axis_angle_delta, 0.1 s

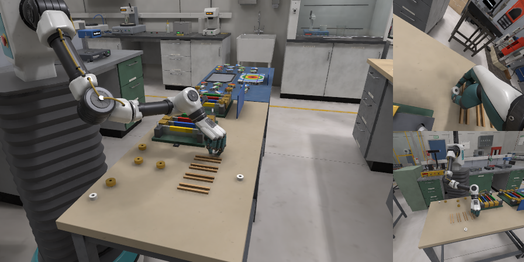R 365 -579 866, 0 0 -100, 31 -95 0, 8, tips 15 30 124, 15 61 125, 6 44 69, -10 40 61, -21 40 54. Base. Camera -301 -1189 1381, 62 66 -43, 73 -69 -1

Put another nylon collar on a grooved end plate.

position: 0.5 0.5 2.1; rotation: 0.09 -0.03 1.00 0.3; gripper: 0.0; thumb: 0.1 1.0 -0.2; index: 0.2 -0.9 -0.2; middle: 0.0 0.0 -0.3; ring: 0.0 0.0 -0.2; little: 0.0 0.0 -0.2
base: 0.0 0.0 0.0
